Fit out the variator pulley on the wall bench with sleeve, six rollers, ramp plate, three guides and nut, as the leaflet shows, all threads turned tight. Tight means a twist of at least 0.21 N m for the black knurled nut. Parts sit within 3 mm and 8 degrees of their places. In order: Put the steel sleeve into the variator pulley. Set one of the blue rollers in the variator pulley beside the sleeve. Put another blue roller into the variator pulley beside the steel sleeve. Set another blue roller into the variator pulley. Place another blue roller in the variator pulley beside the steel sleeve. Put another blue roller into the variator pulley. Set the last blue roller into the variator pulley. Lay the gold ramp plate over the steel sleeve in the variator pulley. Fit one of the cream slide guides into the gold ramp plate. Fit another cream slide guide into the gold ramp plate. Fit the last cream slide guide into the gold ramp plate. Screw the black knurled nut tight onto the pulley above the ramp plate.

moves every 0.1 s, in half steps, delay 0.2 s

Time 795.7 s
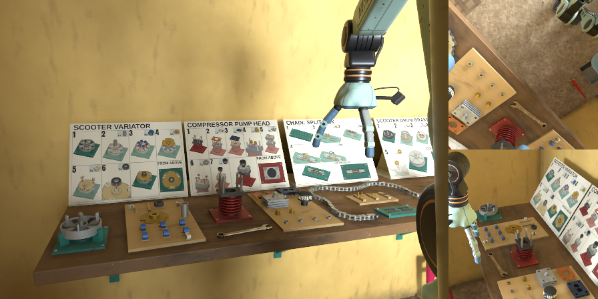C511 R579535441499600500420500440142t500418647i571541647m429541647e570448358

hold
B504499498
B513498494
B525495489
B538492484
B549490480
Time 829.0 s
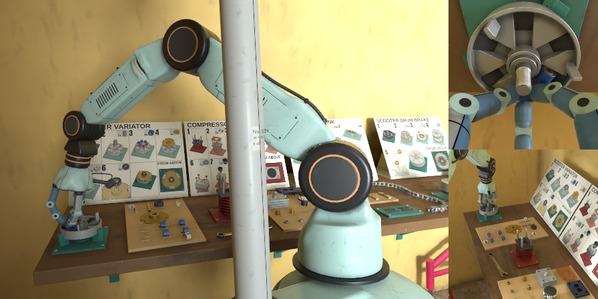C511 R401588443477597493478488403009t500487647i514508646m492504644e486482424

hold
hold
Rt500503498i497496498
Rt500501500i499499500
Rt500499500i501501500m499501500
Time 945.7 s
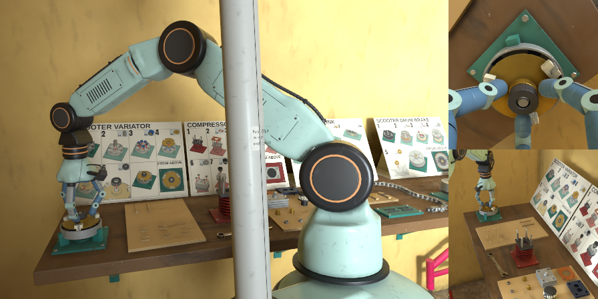C511 R409583445499600500430500429038t500473646i523513646m477513646e484483422

R500500500500390500500
R500500500500392500500
R500500500500392500500
R500500500501388498500
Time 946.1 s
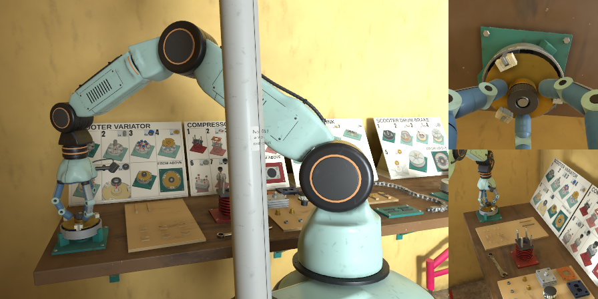C511 R409583445500600500504500400038t500473646i523513646m477513646e484483422

R500500500501392498500t500504500i496498500m504498500
R500500500500414500500
R500500500500438500500t500504500i496498500
R500500500500466500500t500504500i496498500m504498500
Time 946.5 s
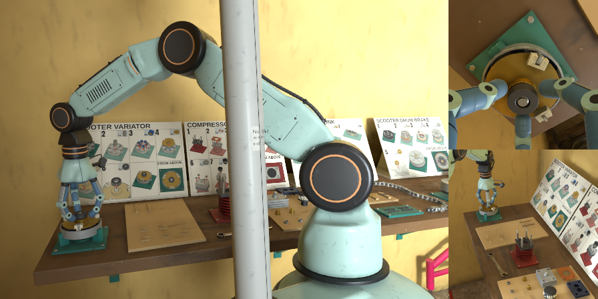C511 R409583445500600500575500434034t500475646i522513646m478512646e484483422

Rt500502500i496497500
Rt500499500i500499500m500501500
R500500500500500500500t500505498i494496497m506497497
Rt500510496i488493494m512493494
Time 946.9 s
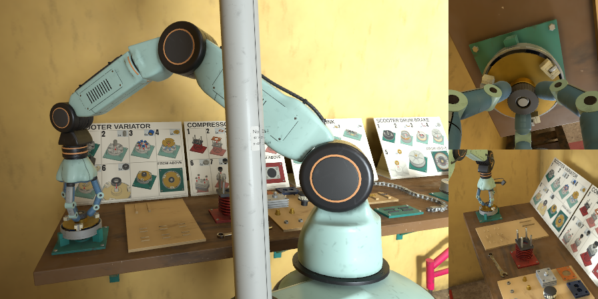C511 R409583445500600500587500451029t500477646i519511647m481511646e484483422

R500500500500504500500m511494495
R500500500500524500500m510494495
R500500500500548500500
R500500500500576500500
R500500500499598502500
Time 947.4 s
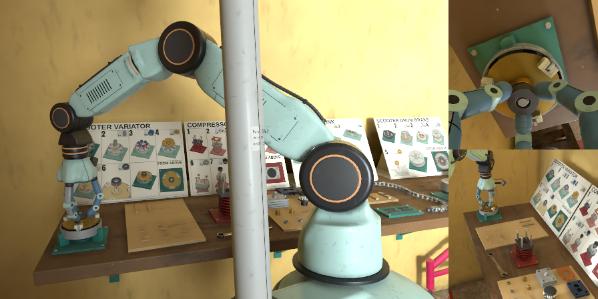C511 R409583445500600500577500437026t500478646i518511646m482511646e484483422

R500500500499608502500t500509496i488493494m511493495
R500500500500612500500t500510496i486492493m512492494
R498500499500612500500t500512495i485491492m514491493
R497500501500610500500i484491492
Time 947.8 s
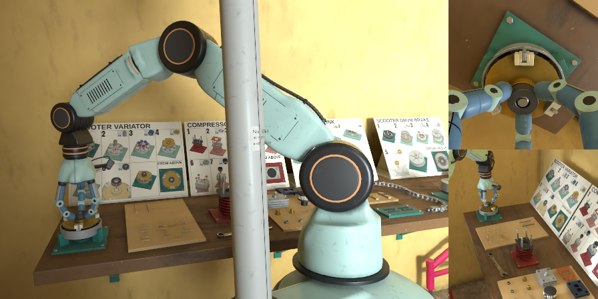C511 R409584445500600500510500400026t500479646i518510646m482511646e484483422

R499500502500610500500
R499500502500610500500
R500500500499612502500
R500500500499612502500
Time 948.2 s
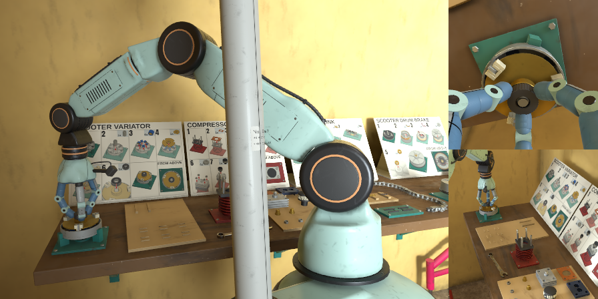C511 R408584445500600500434500425026t500479646i518510646m482510646e484483422

R499500502500610500500
R499500502500610500500
R500500500499610502500
R500500500499610502500
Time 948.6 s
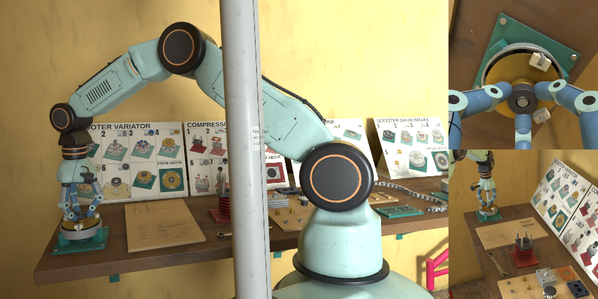C511 R408584445500600500400500500026t500478646i518510646m482510646e484484422

R500500500500610500500
R500500500500610500500
R500500500500612500500
R500500500499612502500
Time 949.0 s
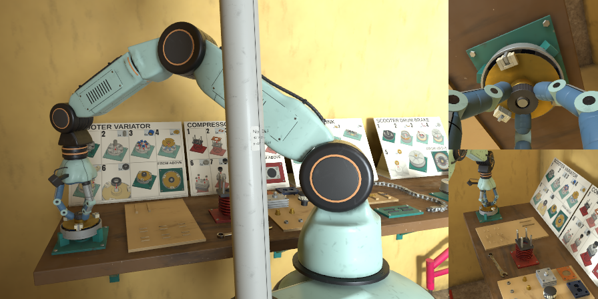C511 R408584445500600500432500573026t500479646i518510646m482510646e484483422

R500500500499610502500
R500500500500612500500
R500500500500612500500
R500500500500612500500
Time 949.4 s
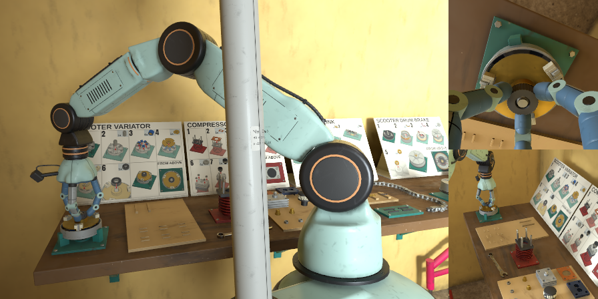C511 R409584445500600500508500600026t500479646i518510646m482510646e484484422

R500500500500610500500
R500500500502612501500
R500500500502610501500
R500500500500608500500t500509496i489494494m511493494
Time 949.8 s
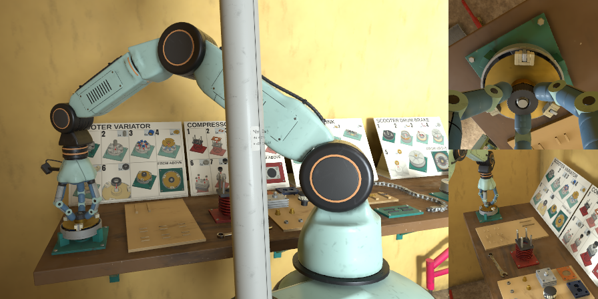C511 R409584445500600500579500561026t500479646i517510646m482510646e484483422

R500500500499588502500t500503499i496498499m504497499
R500500500500558500500t500499500i501500500m499500500
R500500500500510500500t500497500i503501500m497501500
R498500499500464500500t500496500i503502500m497502500
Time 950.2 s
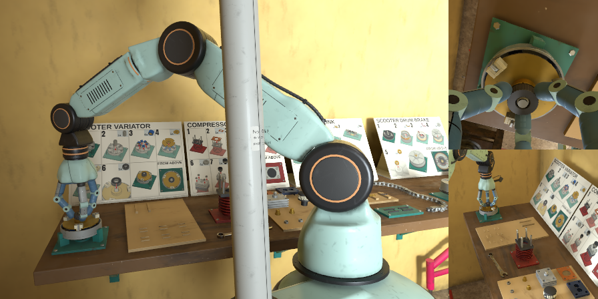C511 R409584445500600500600500500028t500477646i519511647m481511646e484483422

R500500500500426500500
R500500500500404500500i502502500m498501500
R500500500500394500500i502501500m498501500
R500500500500392500500
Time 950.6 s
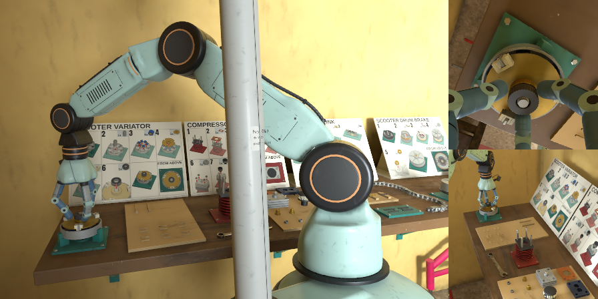C511 R409584445500600500588500547035t500474646i521513647m478512646e484483422

R500500500501390498500m499501500
R500500500501392498500t500499500i501500500
R500500500500392500500
R500500500500392500500
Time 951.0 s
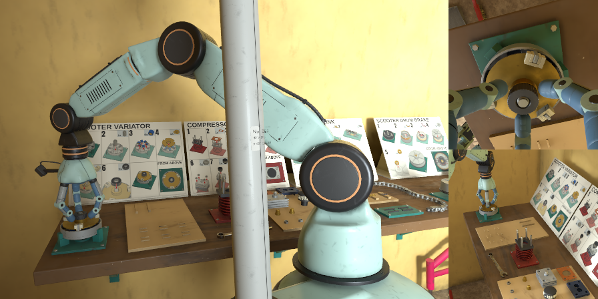C511 R409584445500600500527500596037t500473646i523513647m477513646e484483422

R500500500500392500500
R500500500500390500500
R499500502500392500500
R500500500501392498500
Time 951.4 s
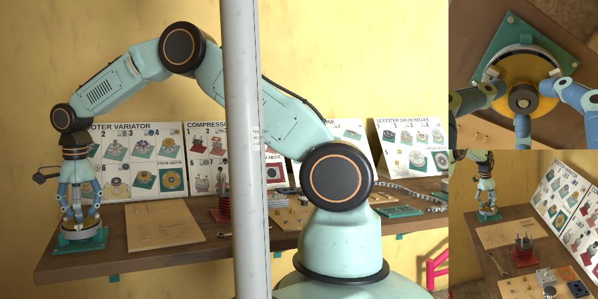C511 R409584445500600500447500585038t500473646i523513647m477513646e484483422

R500500500501390498500
R500500500500392500500
R500500500500394500500
R500500500501392498500
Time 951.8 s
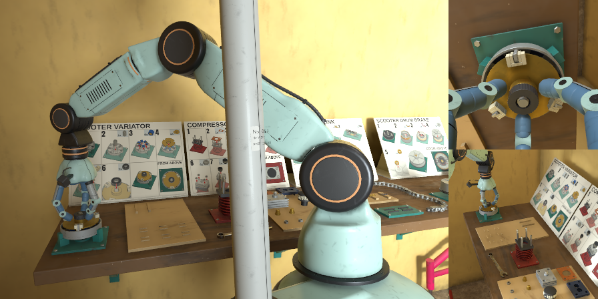C511 R409584445499600500402499520038t500473646i523513647m477513646e484483422

R500500500501390498500
R498500499500390500500
R500500500500392500500
R500500500501390498500
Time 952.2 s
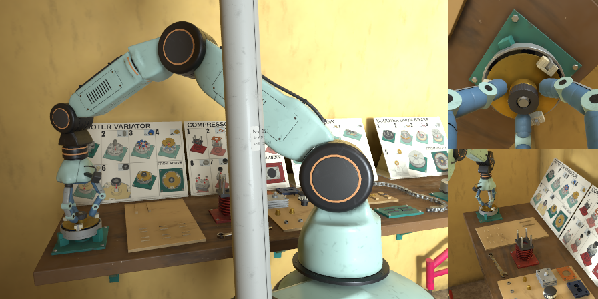C511 R408584445499600500418500442038t500473646i523513647m477513646e484483422

R500500500501392498500
R500500500500396500500t500505500i496498500m504498500
R500500500500414500500
R500500500500438500500i496498500m504498500
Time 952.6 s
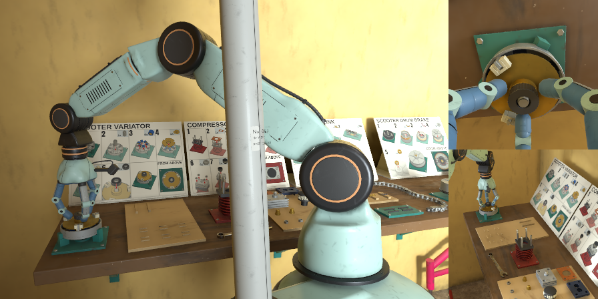C511 R409584445500600500485500401037t500474646i523513647m477513646e484483422

R500500500500468500500t500505500i496497500m504498500
Ri496497500m504498500
Rt500501500i499499500m501500500
R500500500500500500500t500505497i493496496m507496496
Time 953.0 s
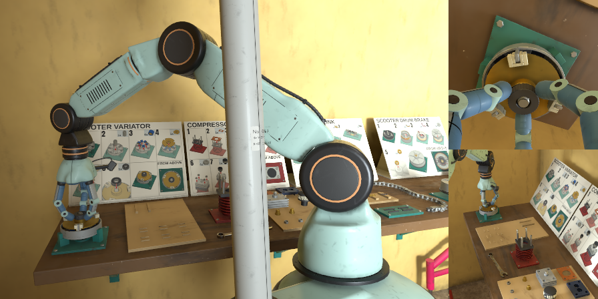C511 R409584445500600500515500401028t500478647i519511647m481511647e484483422

Rt500510495i487492492m513493493
R500500500500504500500t500515493i481488489m519489490
R500500500500524500500t500518491i477486486m522487487
R500498500500548500500m523487486
R500498500500576500500
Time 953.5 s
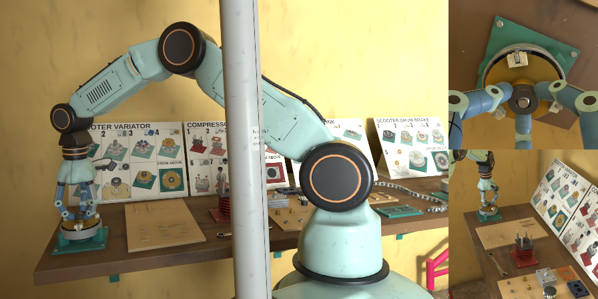C511 R409584445500600500507500400025t500480646i518510646m483510646e484483422

R500498500500598500500
R500498500500610500500m521487487
R500500500500612500500
R501498498499612502500
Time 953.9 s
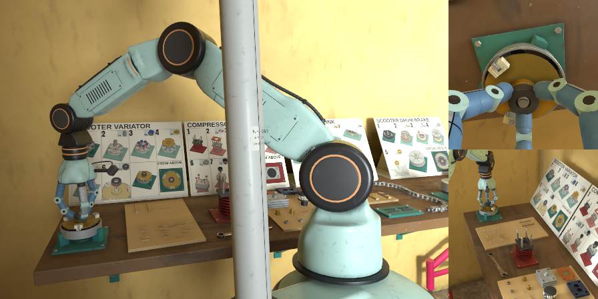C511 R409584445500600500444500417025t500480646i518510646m483511646e484484422

R501498498499612502500
R500500500500610500500
R501498498500610500500
R501498498500612500500i476488486m521486487
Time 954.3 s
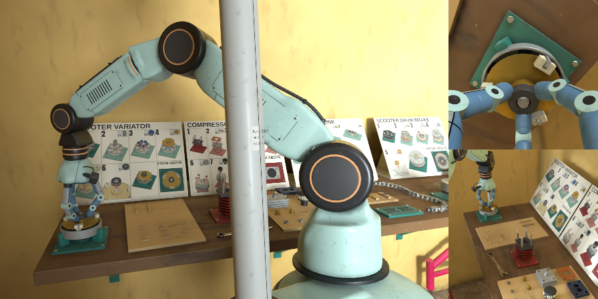C511 R409584445500600500401500487025t500480646i518510646m483510646e484483422

R501500498499608502500
R501498498499594502500
R501498498500584500500
R498500499500576500500
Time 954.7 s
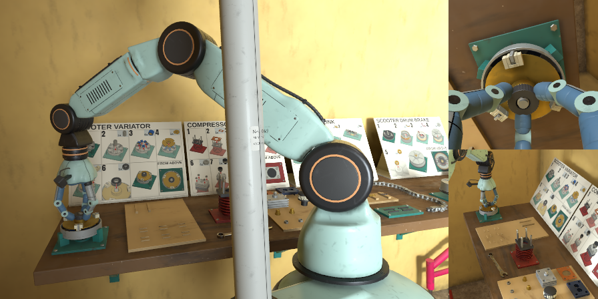C511 R409584445500600500421500561025t500480646i518511646m482510646e484483422

R498498499500574500500
R499498497499574502500
R499500497499574502500
R498498499500574500500
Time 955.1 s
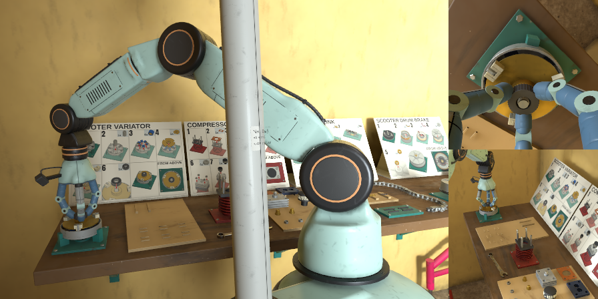C511 R409584445500600500466500594025t500480646i518510646m483511646e484483422

R500500500500476500500
Ri474492486m519482487
hold
hold
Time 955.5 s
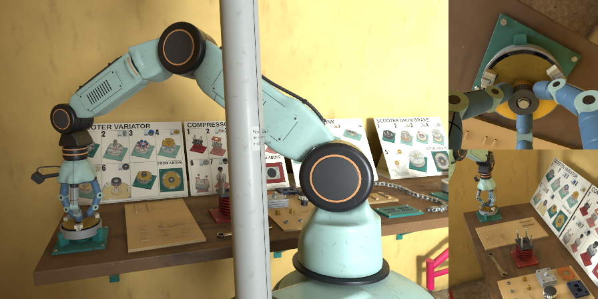C511 R409584445500600500468500595025t500480646i517511646m482510646e484483422

Ri478487487m523486486
R501500498500506500500
R501500498500518500500
R501500498500524500500
R500500500500524500500
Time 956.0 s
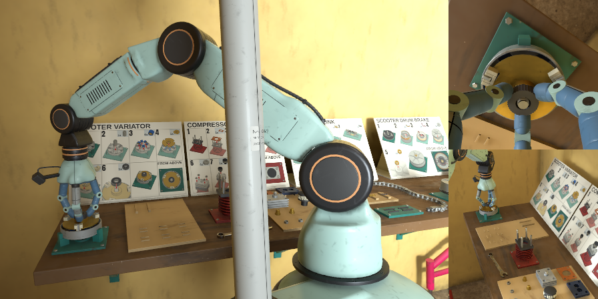C511 R409584445500600500472500596025t500480646i517511646m482510646e484483422

R500500500500518500500
Ri476490486m521483486
hold
R500500500500502500500i475491486m520482486
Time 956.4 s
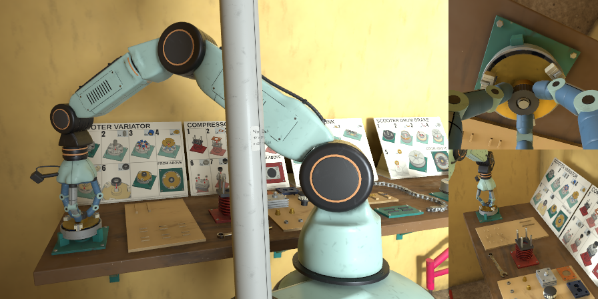C511 R409584445500600500486500599025t500480646i519509646m484512646e484483422

hold
hold
R500500500500514500500i474492486m519482486
R500500500500526500500
R500500500500528500500
